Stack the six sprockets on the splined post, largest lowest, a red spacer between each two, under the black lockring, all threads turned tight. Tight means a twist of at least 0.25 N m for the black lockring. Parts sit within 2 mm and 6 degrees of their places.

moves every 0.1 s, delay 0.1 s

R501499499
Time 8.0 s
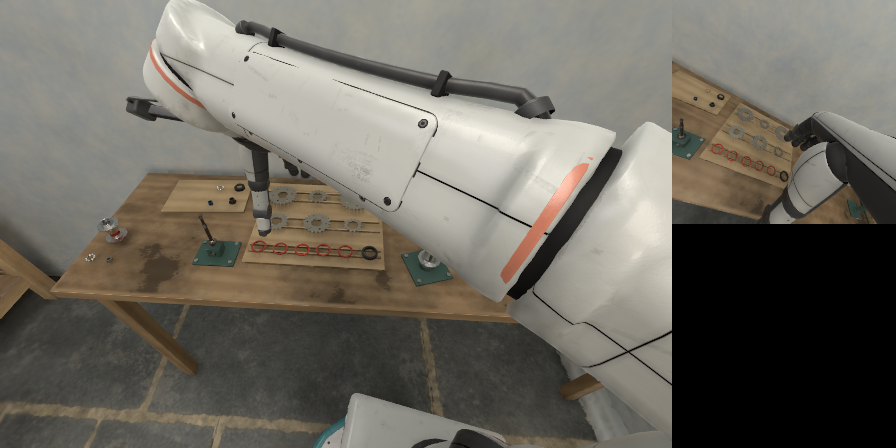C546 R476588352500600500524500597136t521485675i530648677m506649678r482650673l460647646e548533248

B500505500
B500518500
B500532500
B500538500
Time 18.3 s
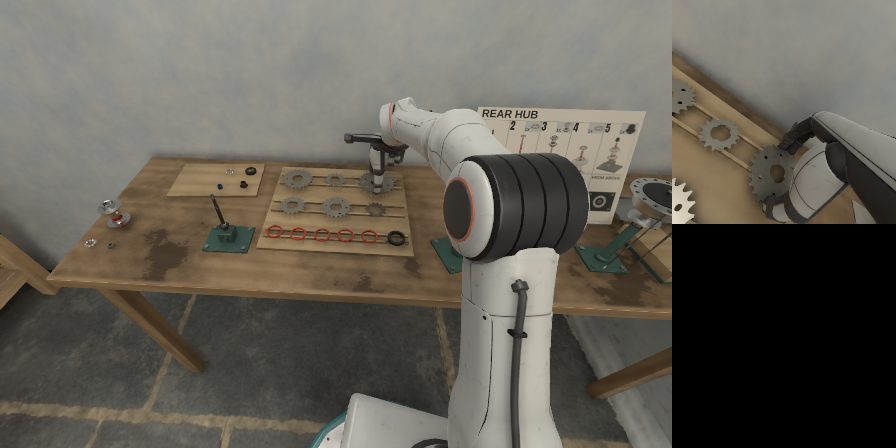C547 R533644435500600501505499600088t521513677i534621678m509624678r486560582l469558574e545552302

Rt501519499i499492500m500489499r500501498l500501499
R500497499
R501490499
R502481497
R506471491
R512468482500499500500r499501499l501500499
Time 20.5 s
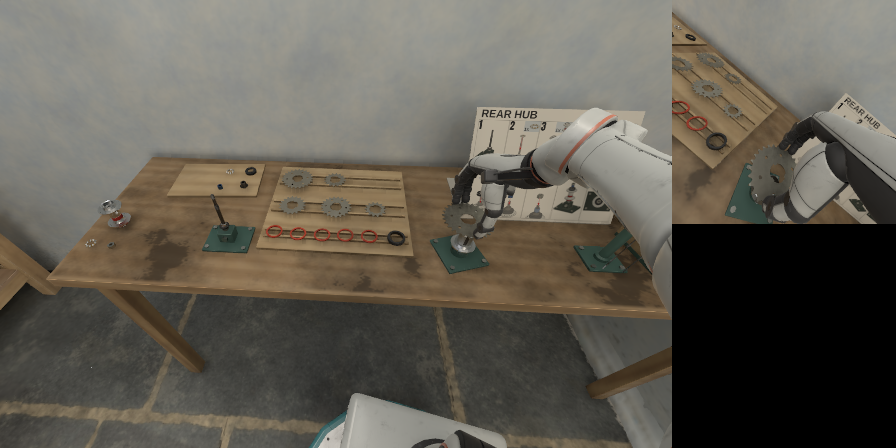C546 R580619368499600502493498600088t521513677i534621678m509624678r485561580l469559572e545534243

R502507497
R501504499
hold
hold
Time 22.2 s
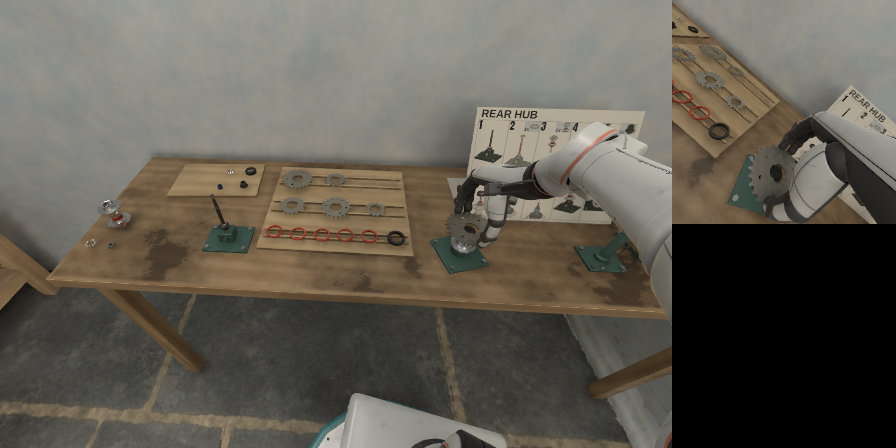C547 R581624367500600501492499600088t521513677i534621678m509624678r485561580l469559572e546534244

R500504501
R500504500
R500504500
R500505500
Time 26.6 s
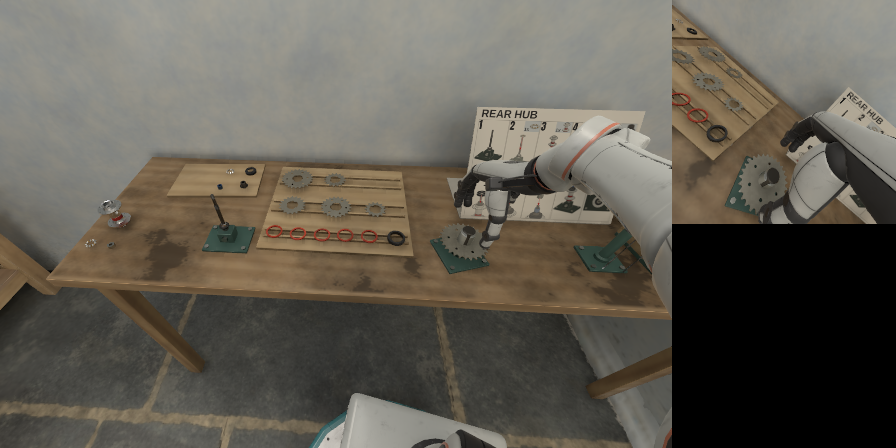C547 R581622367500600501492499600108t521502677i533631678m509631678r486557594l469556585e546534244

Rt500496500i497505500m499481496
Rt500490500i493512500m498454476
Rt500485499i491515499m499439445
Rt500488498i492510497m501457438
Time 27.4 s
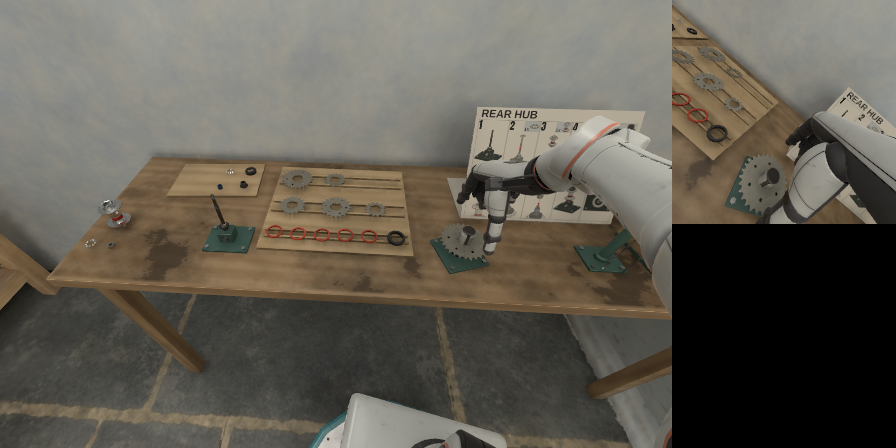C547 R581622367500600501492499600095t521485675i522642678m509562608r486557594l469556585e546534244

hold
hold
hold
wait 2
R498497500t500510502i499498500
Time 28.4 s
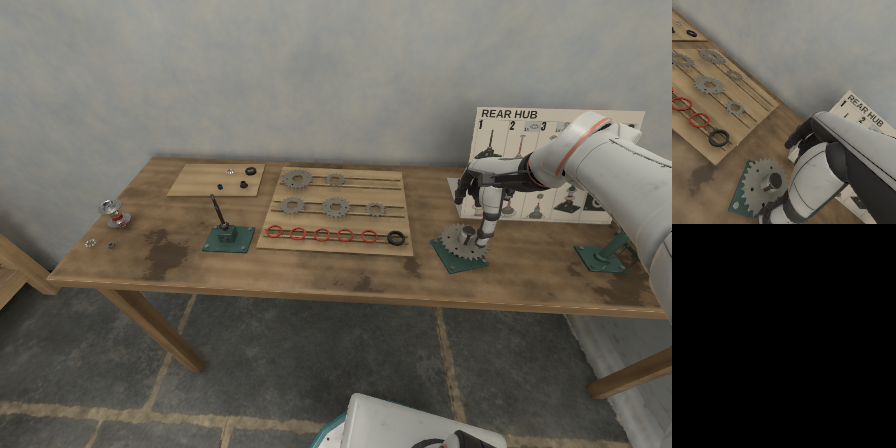C547 R577621368500600500493500600076t521500677i521632678m508562606r486557594l469556585e546534243

R474505504501502500500t500511500i500489500
R469507505501502500500t500513500i500487500
R467509505501502501500t500512500i500488500
R467510505500502501500t500509498i500488492
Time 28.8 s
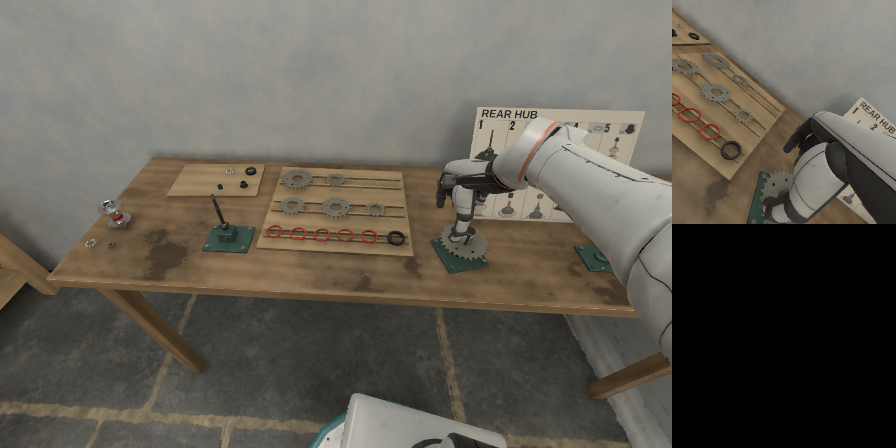C547 R565624370500600501496499600055t521514677i521619678m508562606r486557594l469556585e546535241

R466509505500502500500t500508493i500488485
R466510505501503500500t501509485i500495491
R466510505t501507488i501498495
R467509505501502501500t501503500i501497499m501500498r500500499l501500499
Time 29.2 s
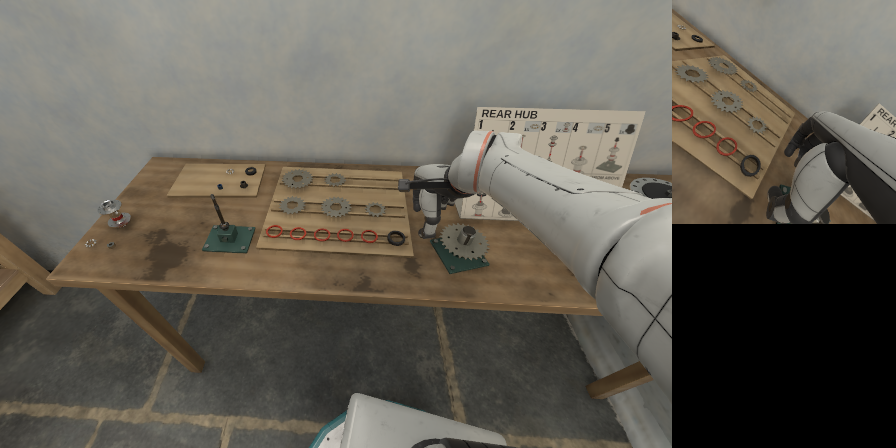C547 R552628372501600501499499600036t522526669i522605665m508562606r486557594l469556585e547535240

R467509505501503501500t501510492i502489491m501500500r500501500l501500500
R467510505t501504492i501497493
R467511505500502501500t499496497i499504499m500500501
R471513505500502501500t498493502
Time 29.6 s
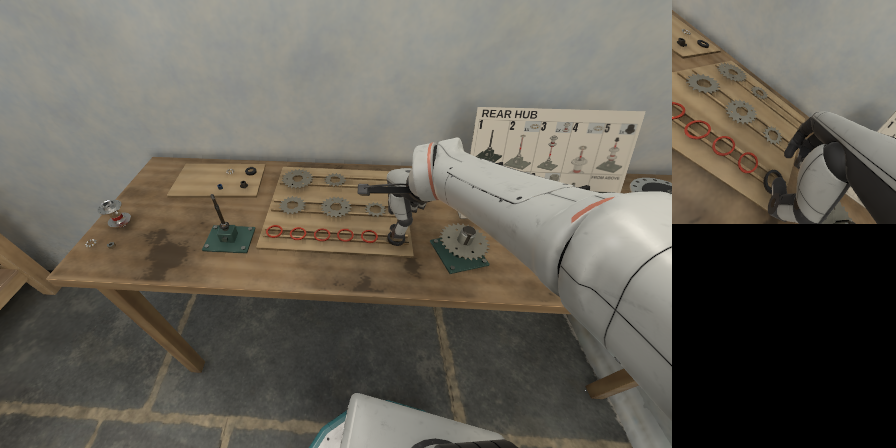C547 R536633375500600502503498600025t524534657i523599658m509562606r486557594l470556585e549534243

R475514504501502500500i499503503
R481514503
R487513501
R494512500
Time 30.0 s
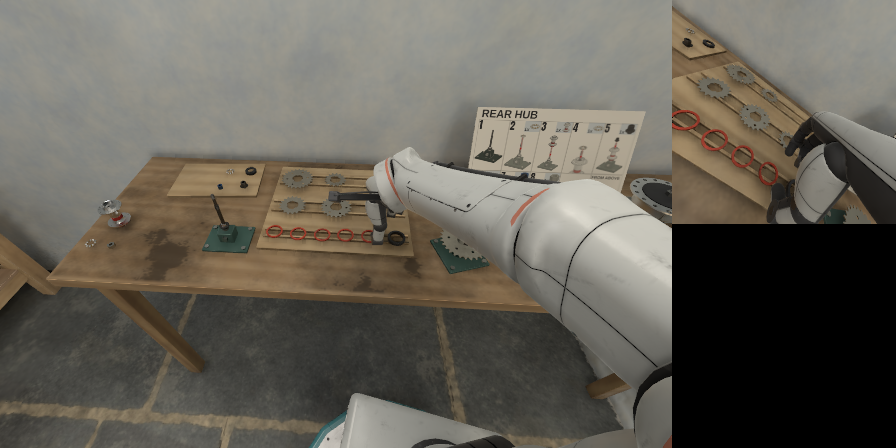C547 R526639377501600502505498600033t522529660i522604662m509562606r486557594l470556585e548534249

R498510500
R501506499500500501500
R501504499
hold
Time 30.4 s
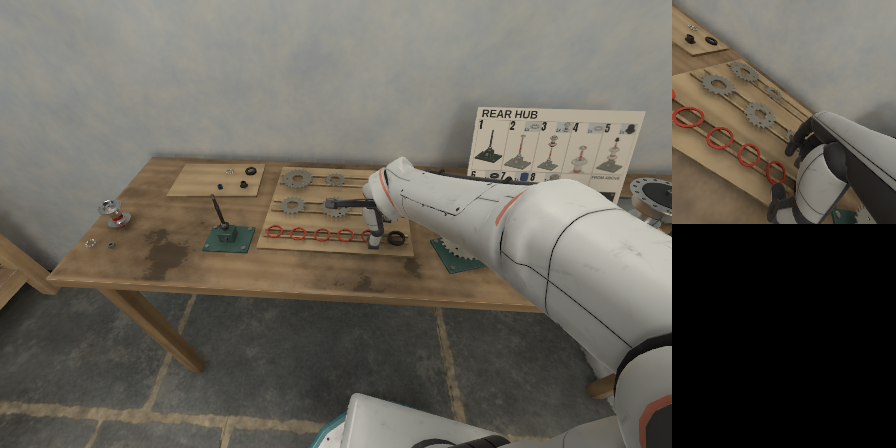C547 R524643377500600502505498600033t522529660i522604662m509562606r486557594l470556585e548534252

hold
hold
R500506500
R499513500
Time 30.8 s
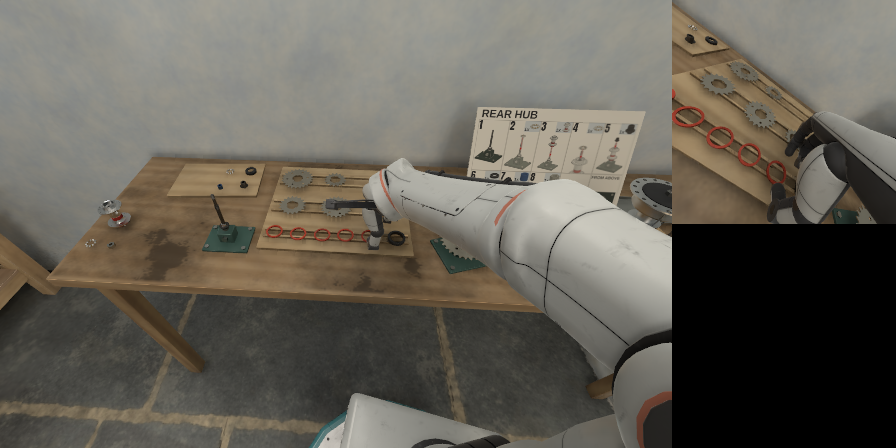C547 R524644377500600502505498600033t522529660i522604662m509562606r486557594l470556585e548534252

R499515500
R500511500
R501506499
hold
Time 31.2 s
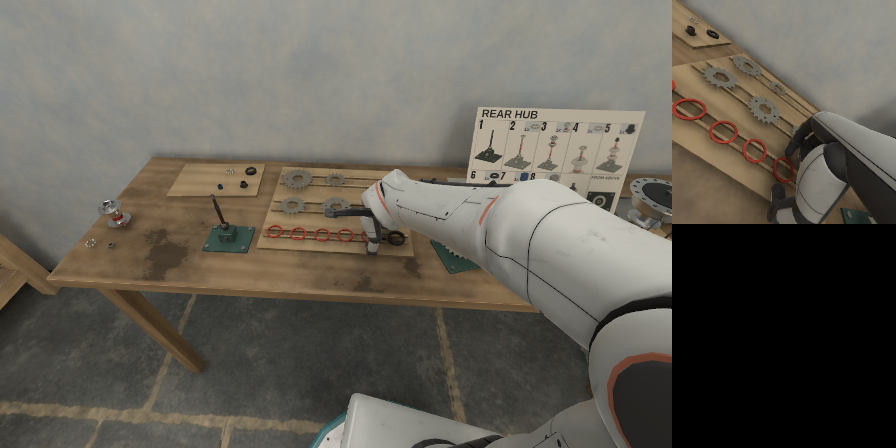C547 R524650377500600502505498600033t522529660i522604662m509562606r486558594l470556585e547534255

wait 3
Rt501503495i501497495
Rt501505495i501495495
Rt501505496i501496496
Ri501496499
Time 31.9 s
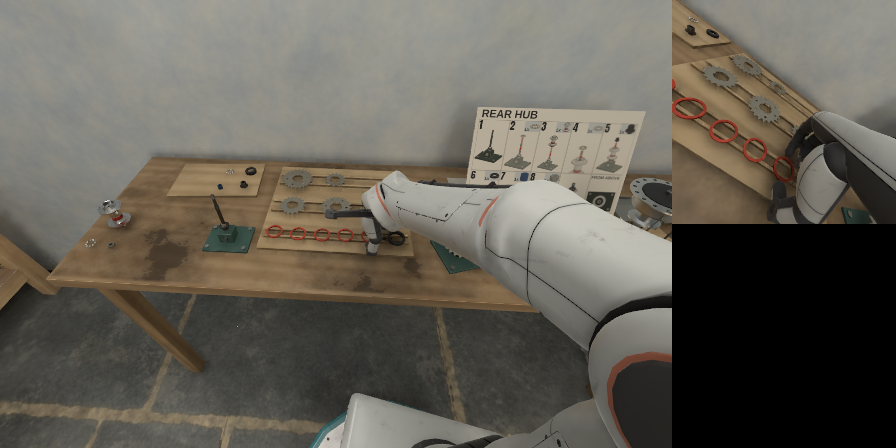C547 R524650377500600502505498600028t523532656i523601658m509562606r486558594l470556585e547534255

Ri501495499
Rt501501500i501495500
Rt500502500i500495500
Rt501506500i500495500
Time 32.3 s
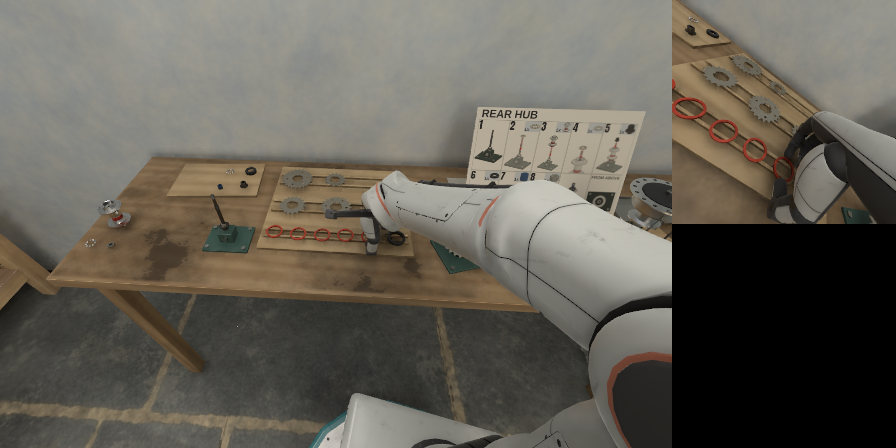C547 R524650377500600502505498600023t523535655i524595656m509562606r486558594l470556585e547534255

Ri500499500
Rt500502499i500498499m500500499r500500499l500500499
Rt500503498i501495498m500500496r500500496l500500497
Rm500499495l500500496
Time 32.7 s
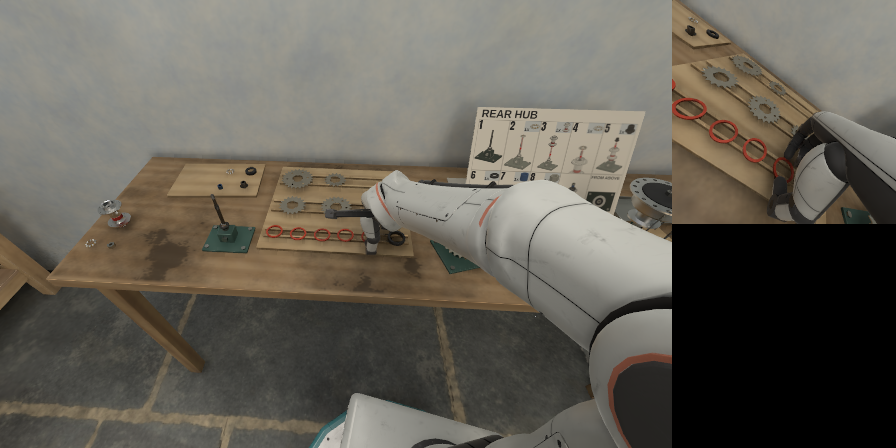C547 R524650377500600502505498600020t524537655i524594657m509562606r486558594l470556585e547534255

Rt500504498m500500495r500500496l501501496
Rm500500495r500500496l501501496
hold
Rm500501497r500501497l500501498
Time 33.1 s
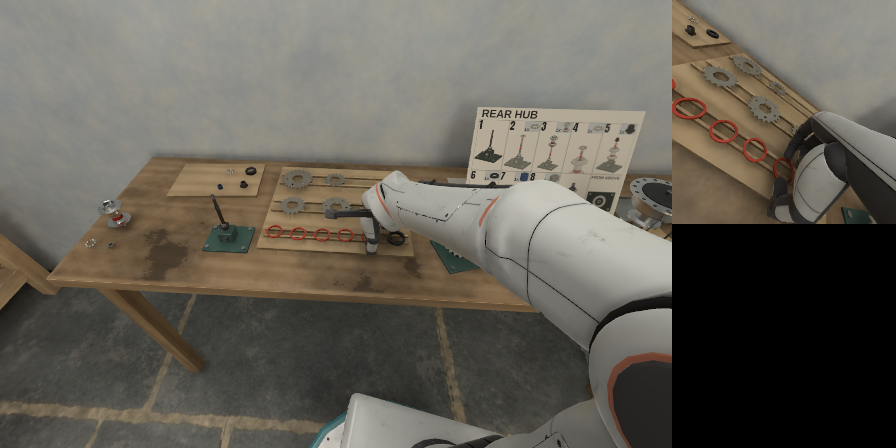C547 R524650377500600502505498600020t524536654i524593657m509562599r486557588l470557580e547534255

R500498500
R500492500
R502483499
R510473498
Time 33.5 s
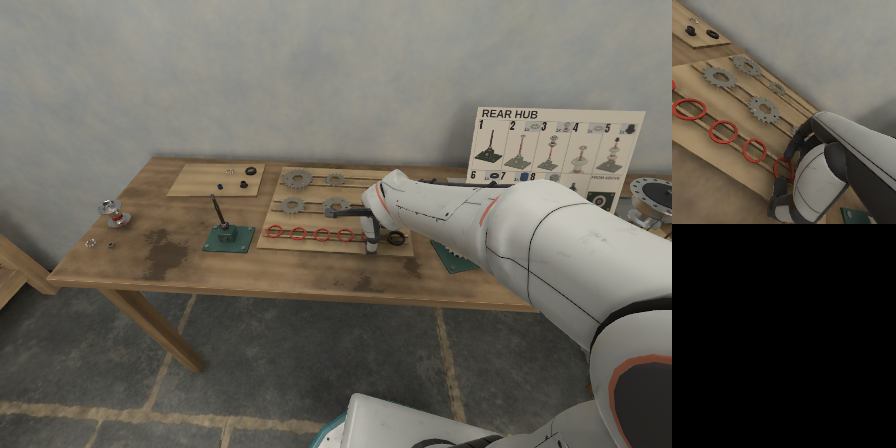C547 R524648377500600502505498600021t524536654i524593657m509563596r486558586l470558578e547534255

R519469496i501495498m500500499r499501498l500500499
R533472493t501505499i501494498m500500498l500500498
R544479491t501506499i501493498m500500496r500501497l500501497
R550483490t500507498i501493497m500500496r500501497l501501497
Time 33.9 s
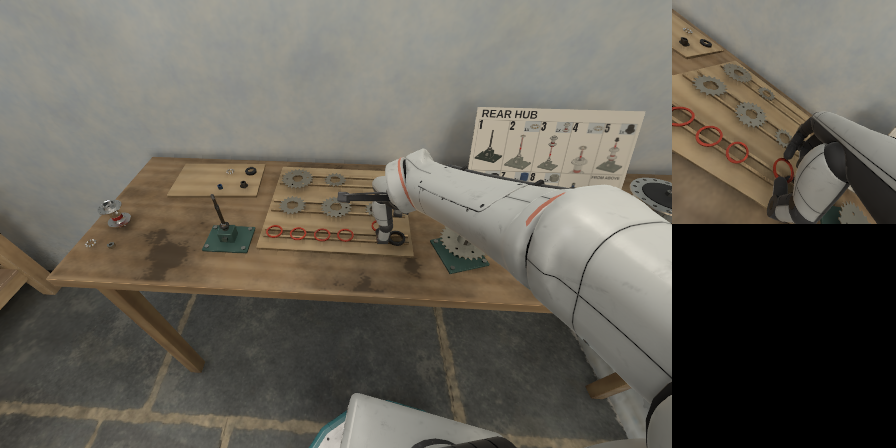C547 R532637376500600502505498600020t524536654i524593657m509563595r486559584l469558577e549534246

R552487490t500507498m500501496r500501497
R552489490i501493497r499501497l500501498
R552489489r499502498
R552489489
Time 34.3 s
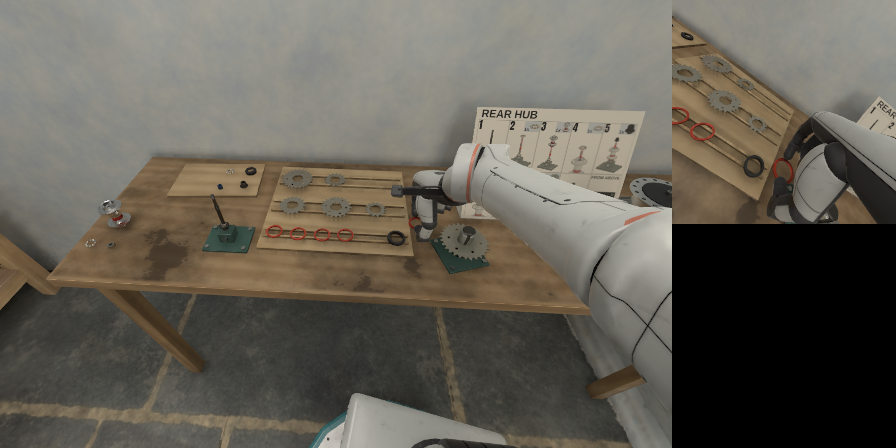C547 R554630372499600502505498600021t524536655i524593657m509564590r486560581l469559573e547535240

R550491490
R543496492
R535500493
R521506495
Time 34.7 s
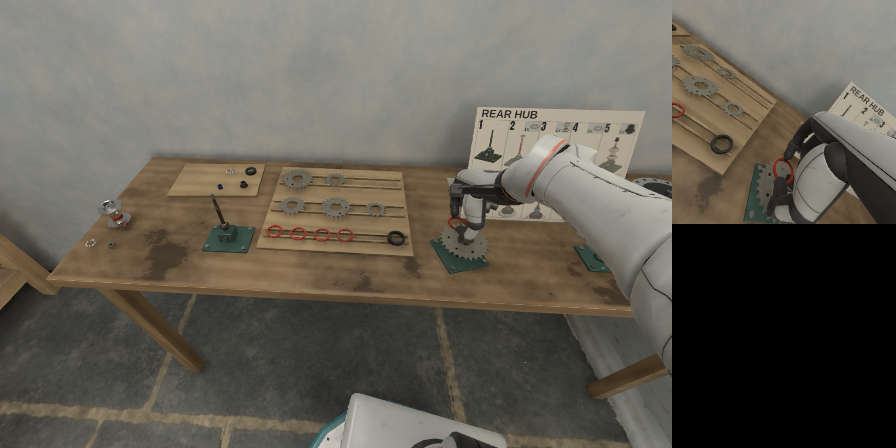C547 R575627368499600503505497600021t524536655i524593657m509564590r485561580l469560573e545535240

R510509497
R502507499
R500503500t500505499i501494498m500500499
Rt500503499i501496498m500500501r500500501l501499501
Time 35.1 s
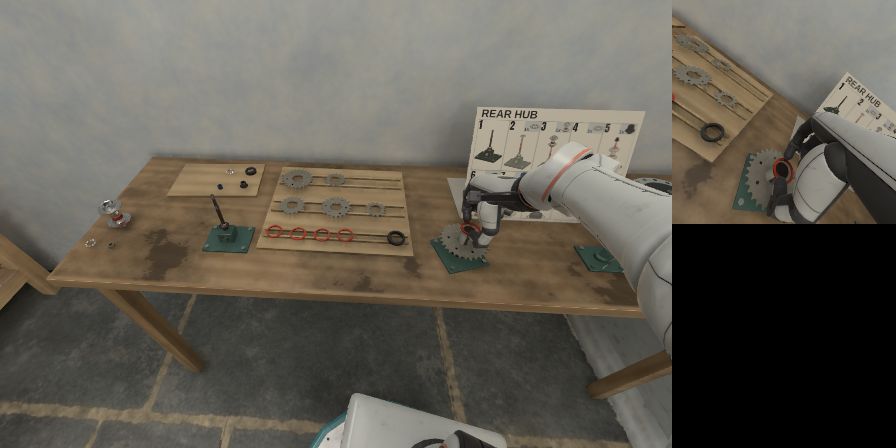C547 R581630367499600502505498600021t524536655i524593657m509564590r485561580l469560573e545535242

Rm500499503r500499502l501499502
Rm500499504r500499503l501499503
Rm500499503l501499502
hold
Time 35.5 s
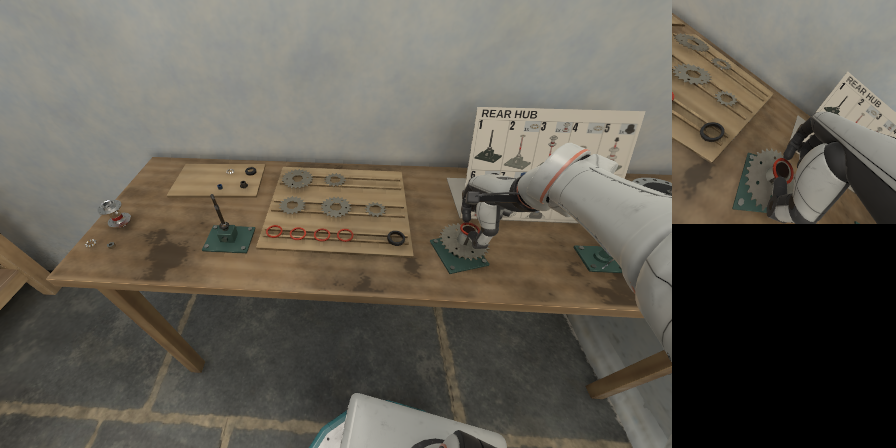C547 R581630367500600502505498600021t524536655i524593657m509563592r485560582l469559574e545534242

R501501501502500500500m500500501r500499501l501499501
R502502502504500500500
R503503501504500499500
R503503501503500499500
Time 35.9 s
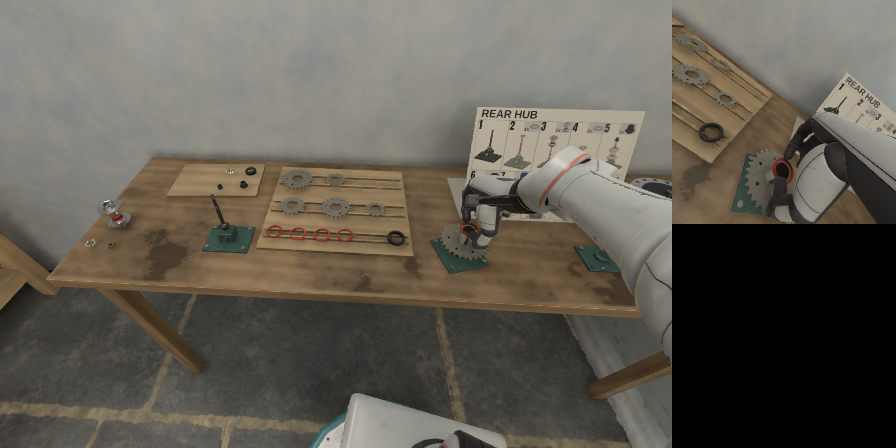C547 R581631367500600505505495600021t524536655i525593657m509563594r486559584l469557576e545535242

R502505500
R500505500
R500505500
R500505500
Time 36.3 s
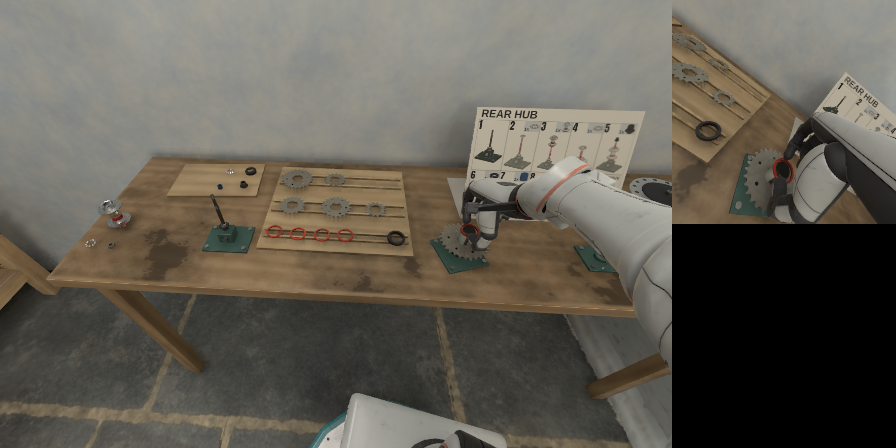C547 R582633368501600507505493600021t524536655i525593657m509563594r486559584l469557576e545535242

R500505499
R500505499
R500505499
R500505499
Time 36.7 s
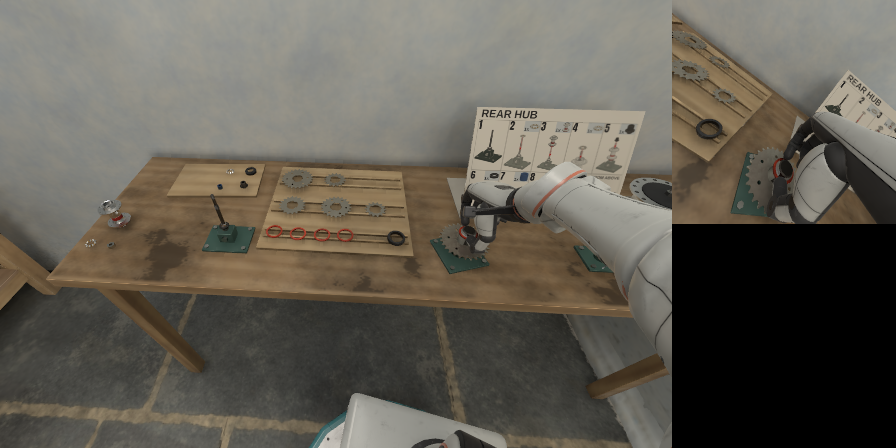C547 R582635368501600507505493600021t524536655i525593657m509563594r486559584l469557576e546534243

R500505499
R501506499
R501506499
R500505499m500500501
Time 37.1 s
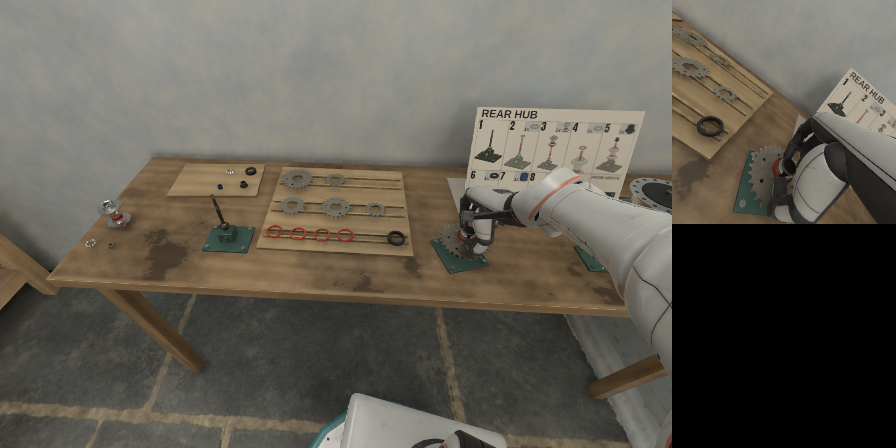C547 R582637368501600507505493600020t524536655i525593657m509563594r486559584l469557576e546534244

R500505499t499504499i500495498m500500499
R500505499t500505499i501494498m500500498r500501498l500501499
Ri501495498
Rt500505499i501494498m500501498r500501498l500501498
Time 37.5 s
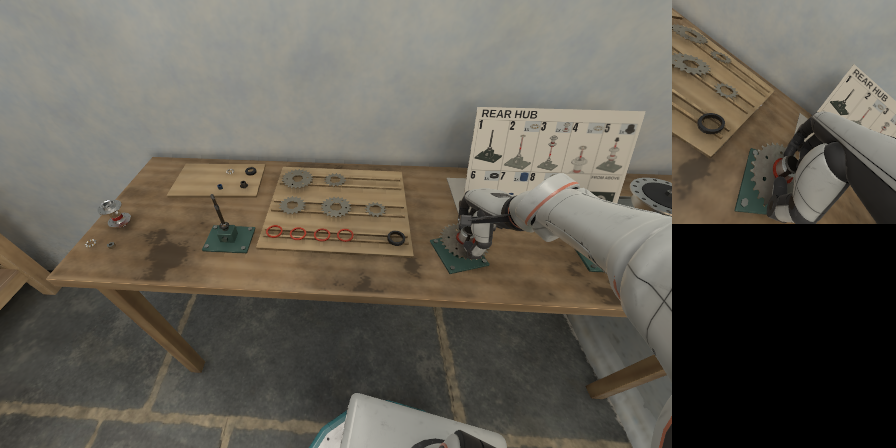C547 R582640368501600507505493600020t524536655i524593657m509563593r486559584l469557576e546534245

Rt499503499i500496498m500500499l501500499
Rm500500501r500500501l501500501
Rt500502500i501497499
Rt500501500i500499500m500501500r500499500l499500500
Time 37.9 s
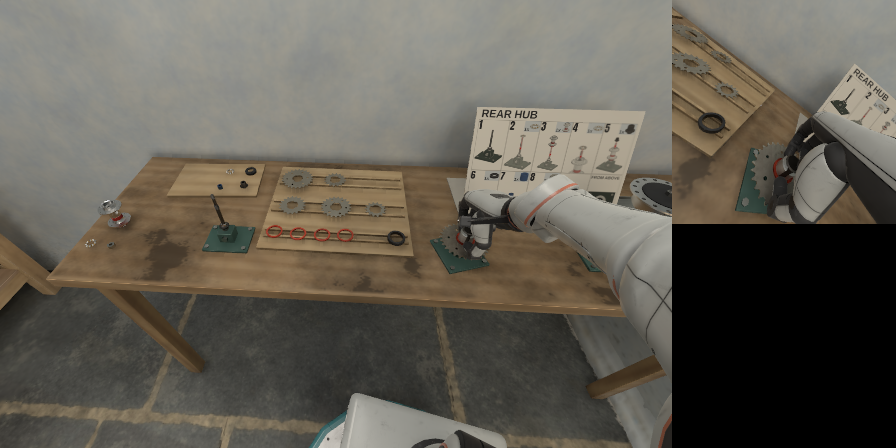C547 R582640368501600507505493600020t524536655i524593657m509563592r486560582l469558575e547534245

Rt500499500i500501500m500500499r500500499
Rt500498500m500500499l500500499
Rt500497500i500502500
Rt499495500i499506500m500499503r500499502l501500502
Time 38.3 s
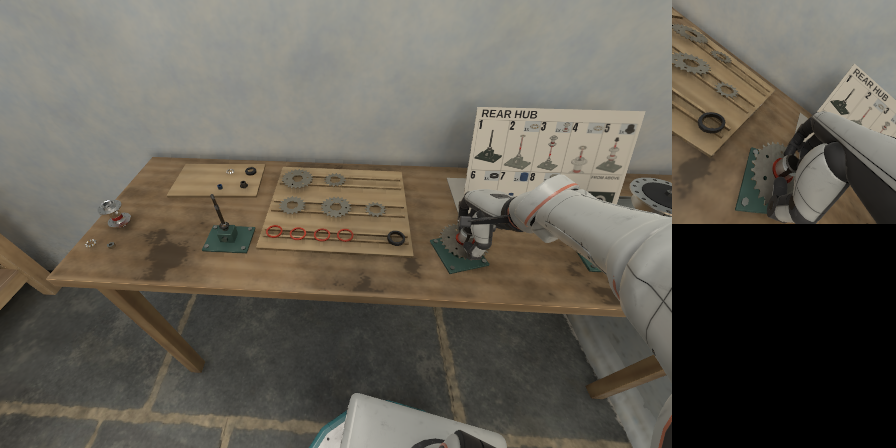C547 R582640368501600507505493600022t524535655i524594657m509563592r486560582l468558575e546534245

Rt500498500m500499508r500497504
Rm500500509r500496505l502497505
R500500500t500501500m500500504r500497505l501497505
Rm500500505r500500503l501498504
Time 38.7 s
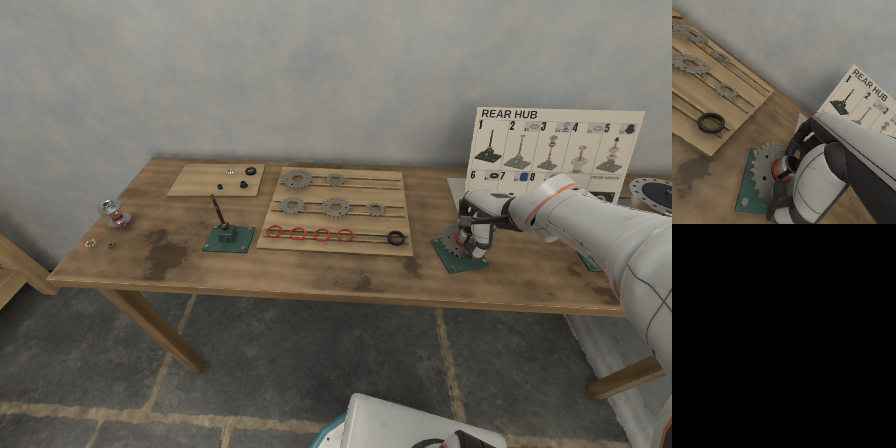C547 R582640368501600507505493600027t523532655i523600657m509562598r486557586l469557577e546534245

R500501500m499500506r500500503
R500495499m499500507r500500503l501500503
R500489499m499501508r500500503
R500479500r500501502
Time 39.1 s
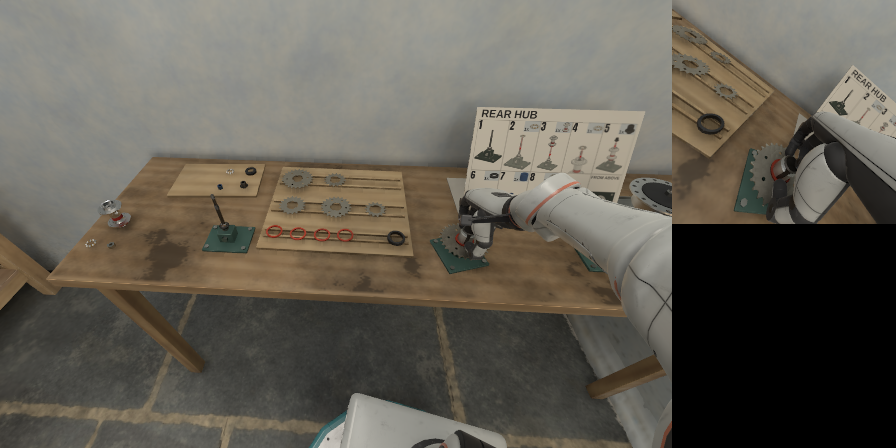C546 R582639368501600507505493600027t523533655i523600657m508562604r486556591l470555582e546534244

R501472500m500500501r500501502l500501501
R501470500m501500498
R500473500
R500479500
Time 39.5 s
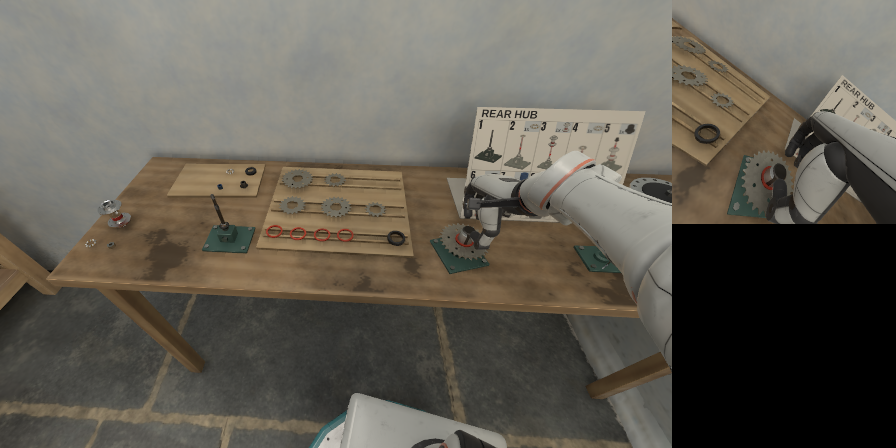C547 R582628368501600507505492600027t523533655i523600657m509562607r486557594l470556584e544535241

R500486500
R500493499
hold
hold
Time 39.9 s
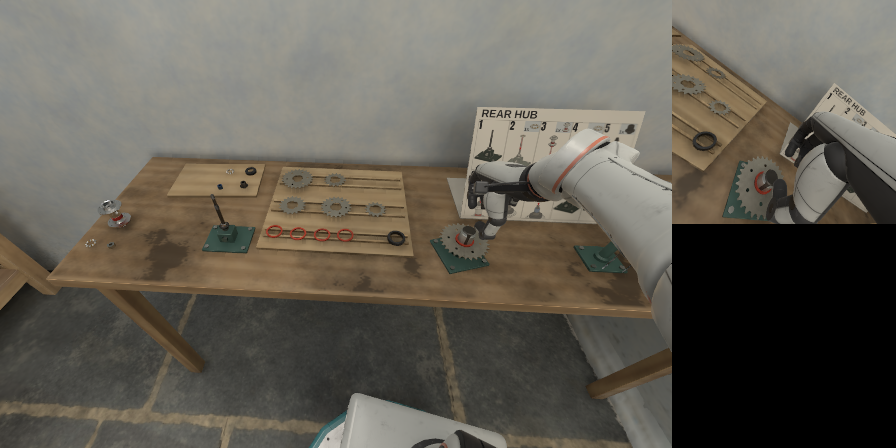C547 R582621368501600507505493600027t523533655i523600657m509562606r486557594l470556584e544535239

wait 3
Rt501497505i500505507m499499505
Rt501485516i501520518m498502528
Rt503470521i506537519m498531558
Rt501462514i506534511m500577561
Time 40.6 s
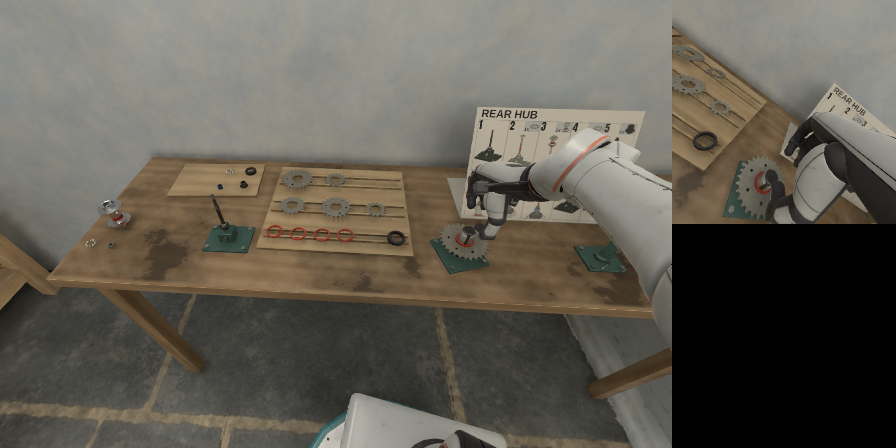C547 R582622368501600507505493600036t524527662i523609667m508561617r486557594l470556584e544535239

Rt498468504i508523502m502572538
Rt496483498i506509499m502551510
Ri504505499m501521500
hold
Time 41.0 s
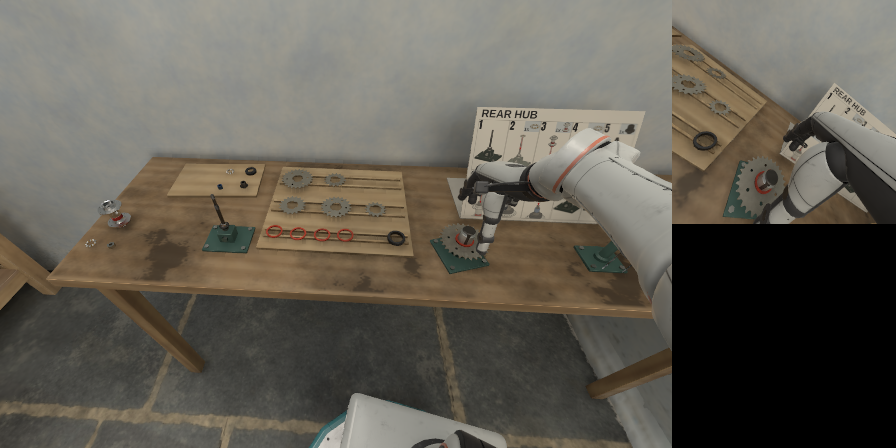C547 R582622368501600507505493600136t523486676i532646678m509639678r486557594l470556584e544535239

hold
Rt500499500
hold
hold
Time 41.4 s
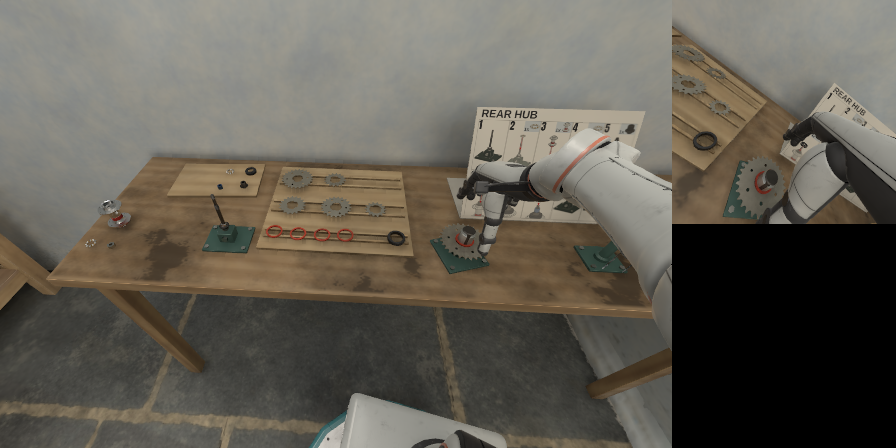C547 R582622368501600507505493600136t521484675i534649677m509649678r486557594l470556584e544535239

R500499500t500503501i500499500m500499500
R496496503t500511501i500494501m500494500
R489493507t500516501i500489501m500488500
R479495513t500513500i500486500m500488500
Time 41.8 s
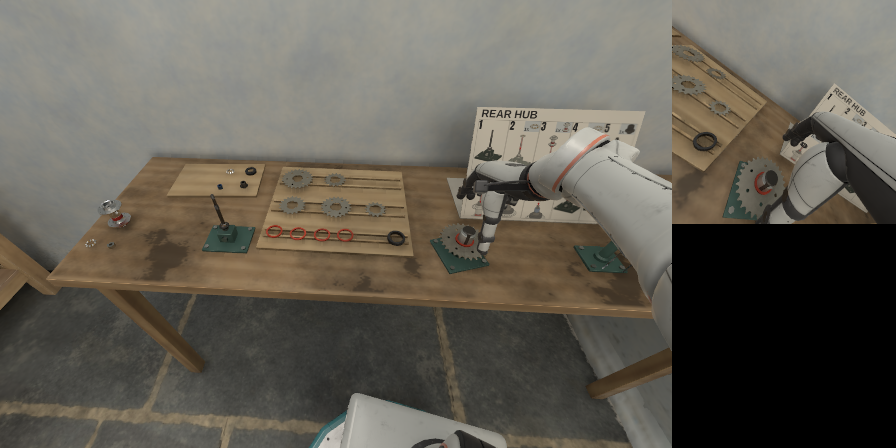C547 R581621368501600507505493600136t522489676i534646677m509647678r486557594l470556584e544535239

R470499519t500504500i500488500m500488500
R462502524t500503500i500496500m500495500
R457503527500500501500t500503500i500499500m500500501
R456505528t500502500i500499500m500498500
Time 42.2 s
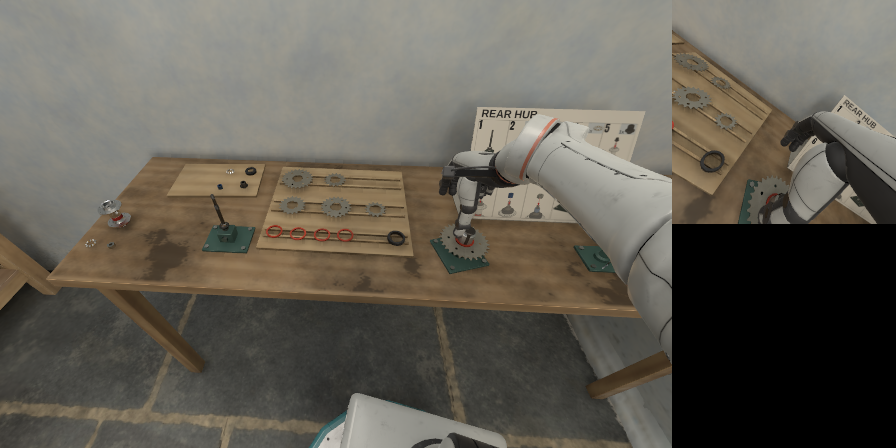C547 R568620376501600507505493600110t522501677i534631678m509632678r486557594l470556584e546535242

R455505529500500500500
R456504528500500500500
R456504528500500501500
R456505527
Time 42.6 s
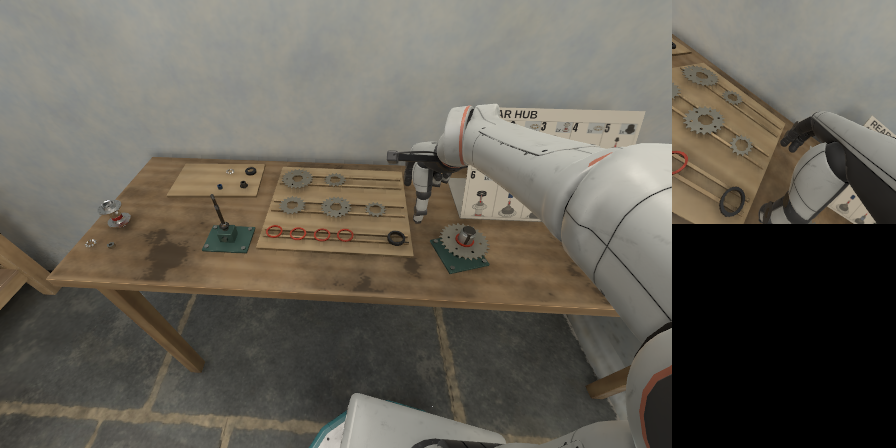C547 R549622389501600505506495600106t522503676i533630678m509630678r486557594l470556584e548534252

R456505527
R456504528500499501500
R457504528
R457505527500500501500
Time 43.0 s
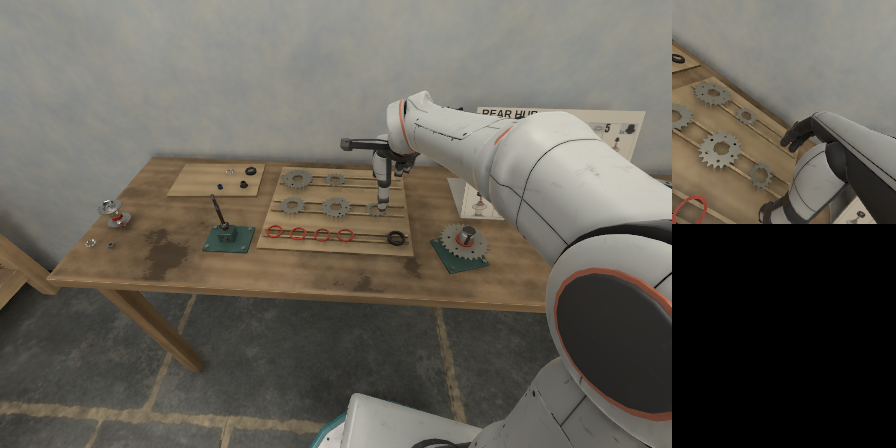C547 R529625401501600503505497600106t522503676i533630678m509630678r486557594l470556584e546536266

R456505527
R457504527500500501500
R457504528
R457504528
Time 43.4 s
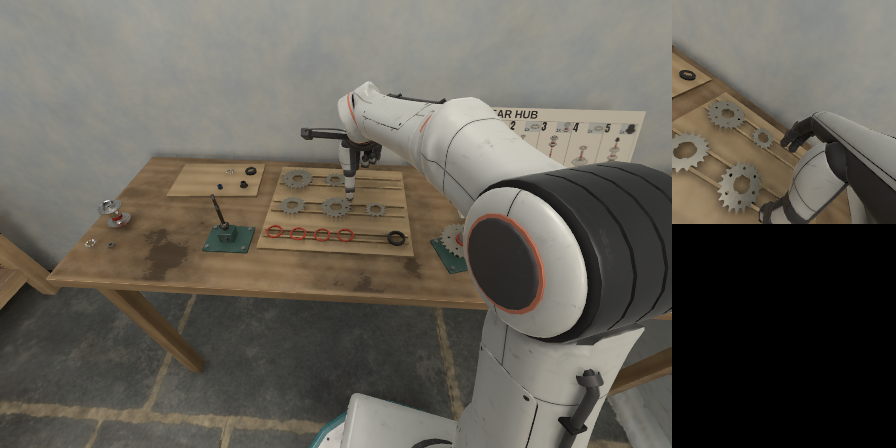C547 R509627413501600502506498600106t522503676i533630678m509630678r486557594l470556584e540541281

R456504527
R457504527500500501500
R457504527
R458506527
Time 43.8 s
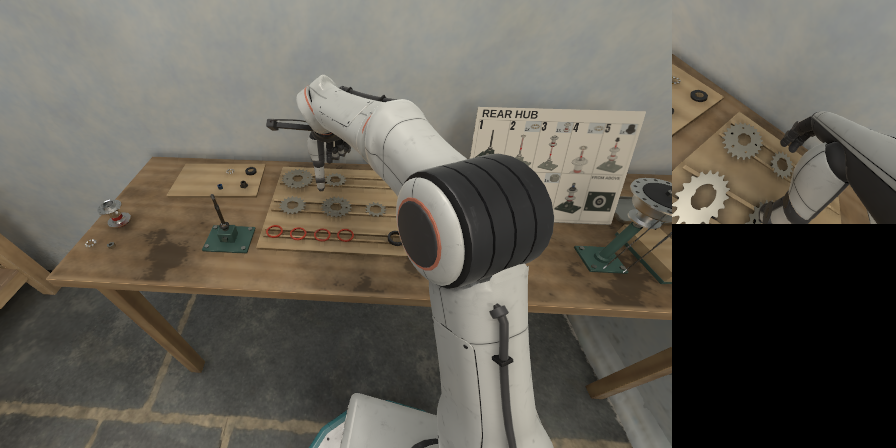C547 R490629425500600501506499600106t522503676i533630678m509630678r486557594l470556584e530550296

R460508525
R469512520
R479515514
R489514508
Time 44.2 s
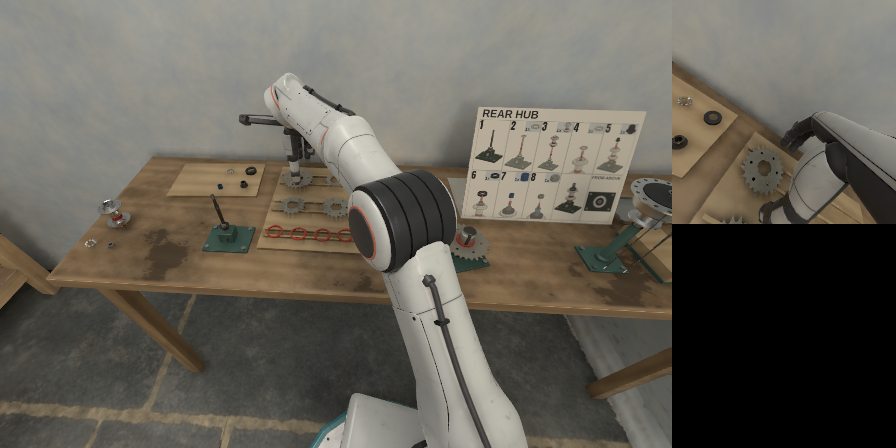C546 R466631437501600500506500600106t522503677i533630678m509630678r486557594l470556584e513562310

R497511502
R501505499
R501501499
hold
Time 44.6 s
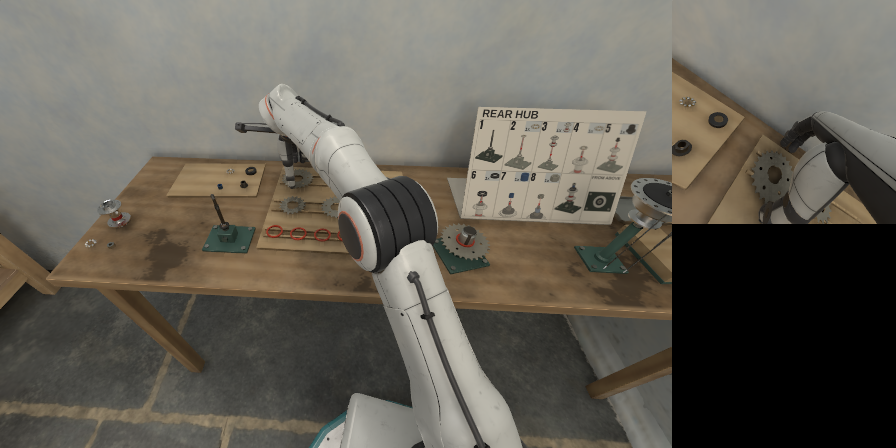C546 R463637439500600501506499600106t522503677i533630678m509630678r486557594l470556584e511565312

R502499499500500500500
hold
R501499499
hold
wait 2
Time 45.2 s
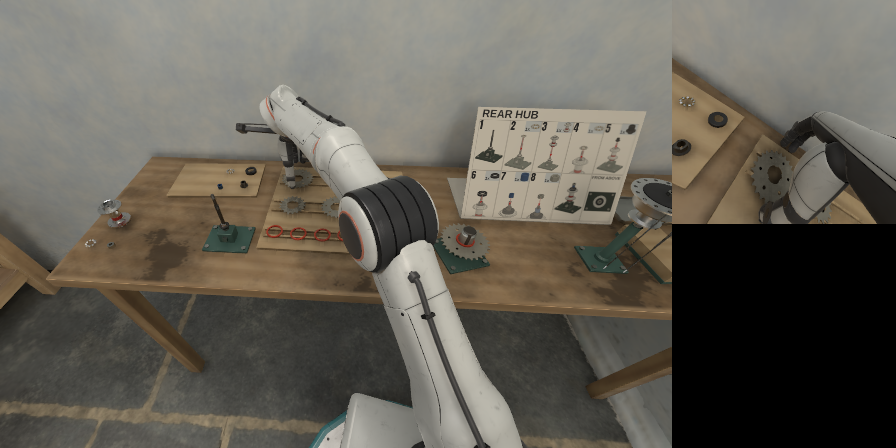C547 R469639438500600501506499600106t522503677i533630678m509630678r486557594l470556584e519568311

R501498498
hold
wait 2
R501504500t500506500i500495500m500495500
R502510500
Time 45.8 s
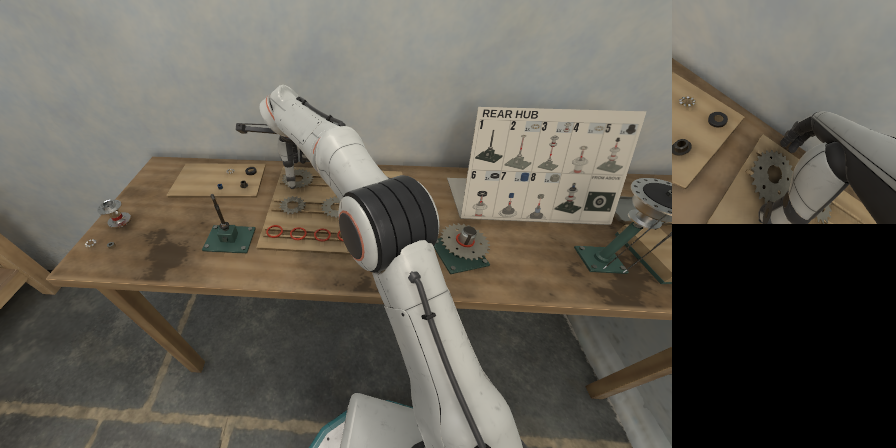C547 R470639438500600501506499600106t522503677i533630678m509630678r486557594l470556584e519568311

R502512500t500505500i500495500m500495500
R502508499t500505500i500495500m500495500
R501504499t500505500i500495500m500495500
Rt500505500i500495500m500495500
